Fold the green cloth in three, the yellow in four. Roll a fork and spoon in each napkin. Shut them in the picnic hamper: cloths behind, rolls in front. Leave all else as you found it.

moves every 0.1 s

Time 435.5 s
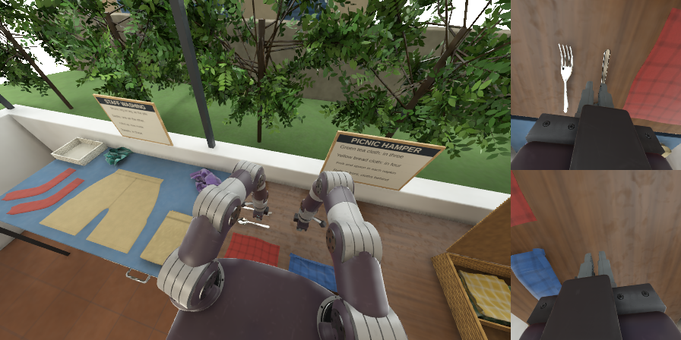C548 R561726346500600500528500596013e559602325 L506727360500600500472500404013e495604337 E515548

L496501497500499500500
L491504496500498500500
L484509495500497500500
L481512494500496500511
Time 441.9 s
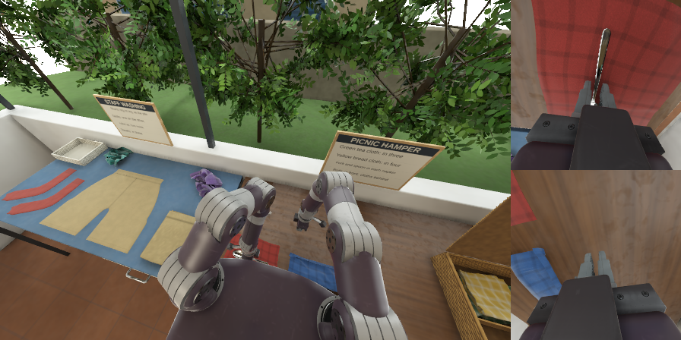C548 R561726346500600500528500596013e559602325 L493735312500600500472500404019e502610323 E515548

L500485504
L501484516
L503485530500500500505
L504490540
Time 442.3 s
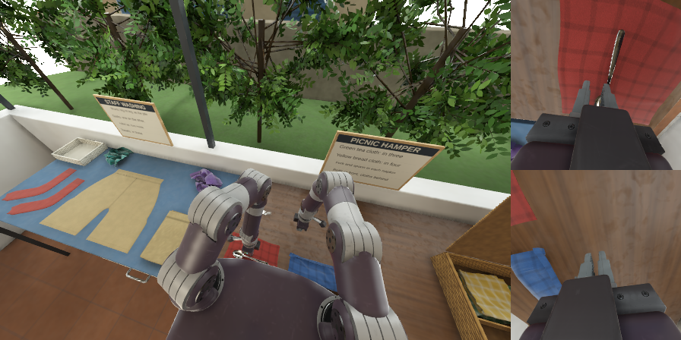C548 R561726346500600500528500596013e559602325 L494729321500600500472500404024e499603326 E515548

L504496543
L505499547
L506499550
L506498552500499500500
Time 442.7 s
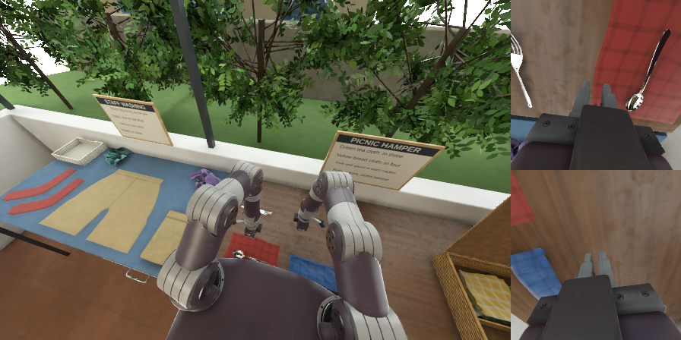C548 R561726346500600500528500596013e559602325 L496729341500600500472500404024e493601333 E515548

L506499553
L505499552501499500500
L505499549
L505499544
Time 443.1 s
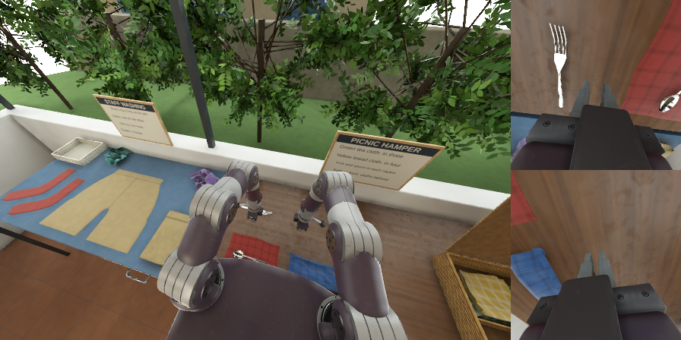C548 R561726346500600500528500596013e559602325 L499729362500600500473500404024e490605338 E515548

L505501540
L505505537
L504509534
L503510524
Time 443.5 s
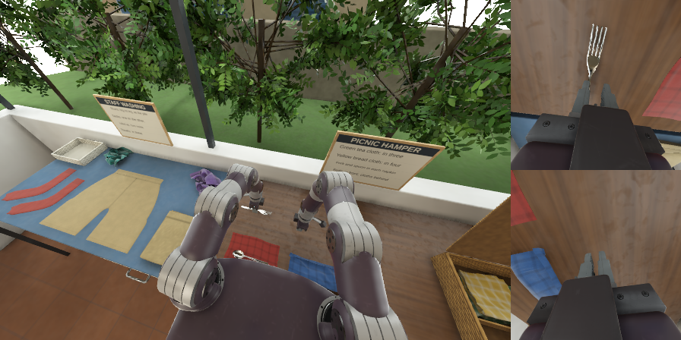C548 R560726346500600500528500596013e559602325 L500732378500600499473499404024e488614342 E515548

L501511513
L500511504
L500510501
L500508500
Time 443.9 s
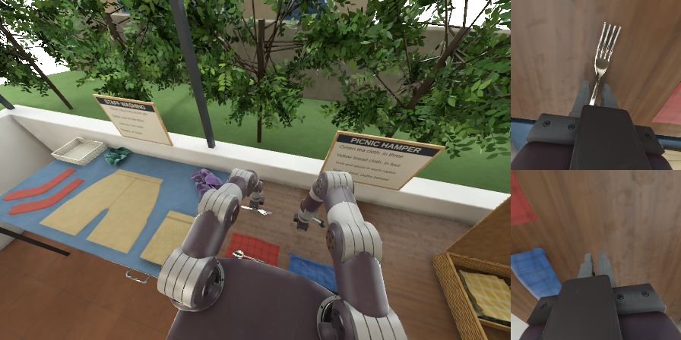C548 R560726346500600500528500596013e559602325 L500737380500600500473500404024e488621343 E515548

L500506499
L500505499
L500503499
L500501499
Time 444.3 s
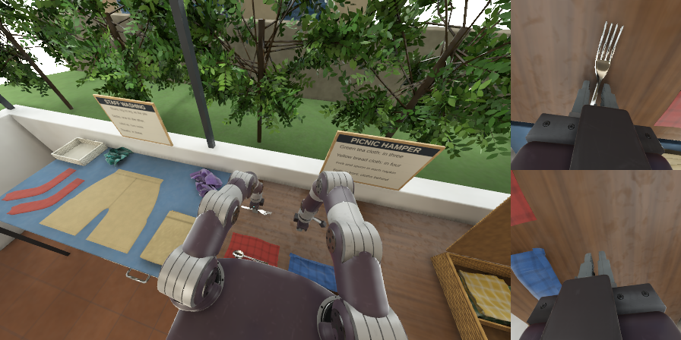C548 R561726346500600500528500596013e559602325 L500739380500600500473500404024e488623342 E515548

hold
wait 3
L500499499500500500493
hold
hold
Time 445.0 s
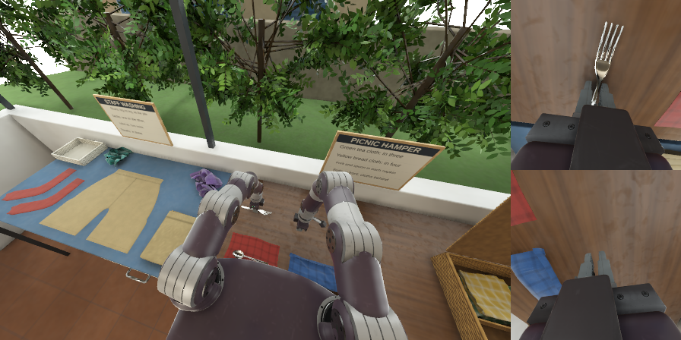C548 R561726346500600500528500596013e559602325 L501739380500600500473500404017e488623342 E515548

L500499499500500500493
hold
L500499499500500500497
hold
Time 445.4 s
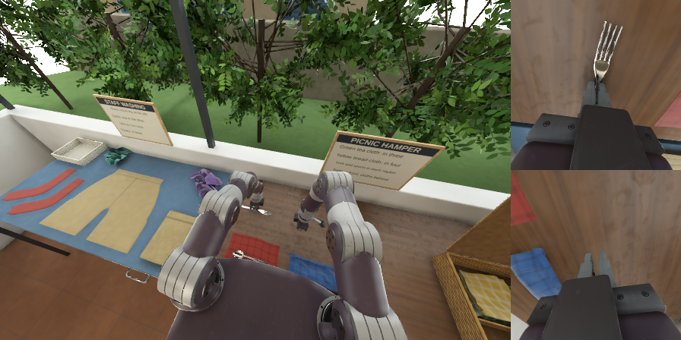C548 R561726346500600500528500596013e559602325 L501739380500600500473500404007e488623342 E515548

L500499499500500500497
hold
hold
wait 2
L499497499
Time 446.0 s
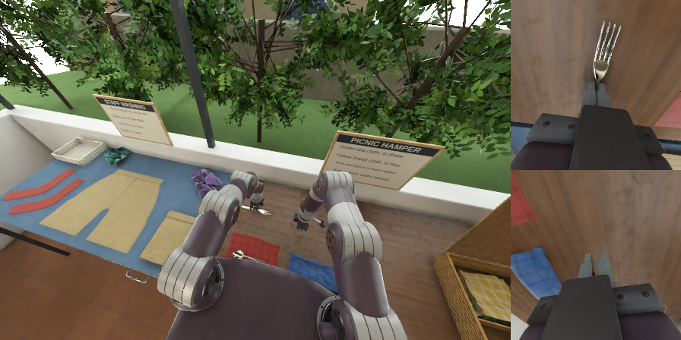C548 R561726346500600500528500596013e559602325 L501739380500600500473500404007e488624342 E515548

L499494499
L500491498
L500489497
L500487496
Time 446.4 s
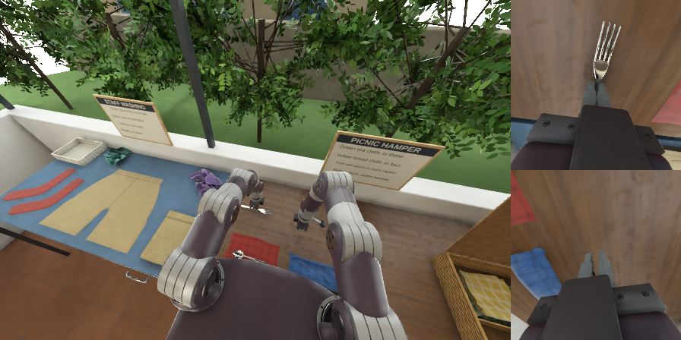C548 R560726346500600500528500596013e559602325 L500735380500600500473500404007e488620343 E515548

L499486493
L498485485
L497486476
L496487463
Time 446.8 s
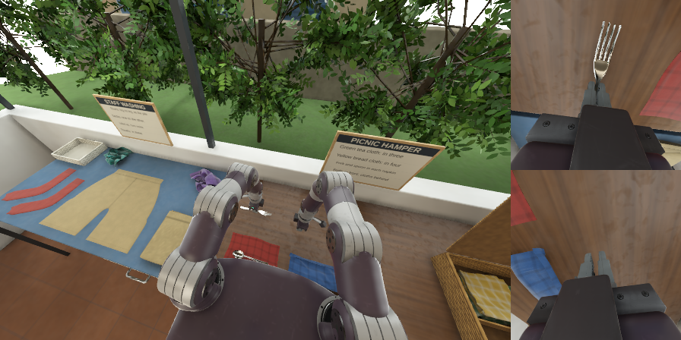C548 R561726346500600500528500596013e559602325 L500730372500600500473500404007e488612341 E515548

L495489453
L494492449
L494496448
L494499447499499500500
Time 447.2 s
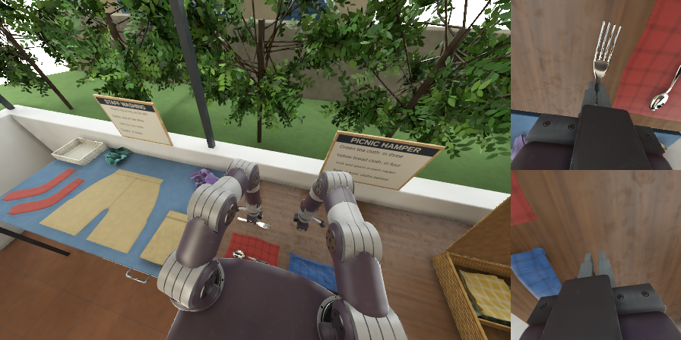C548 R561726346500600500528500596013e559602325 L497727352500600501473501404007e491602337 E515548

L493500446e506494482
L493500445
L493500445500499500500
L493500448
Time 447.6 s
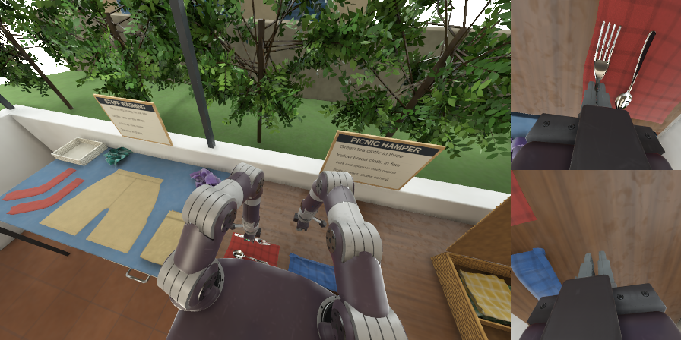C548 R561725346500600500528500596013e559602325 L494727329500600501475501403007e494599329 E515548

L493501452499499500500
L494501458
L495502464
L496505471
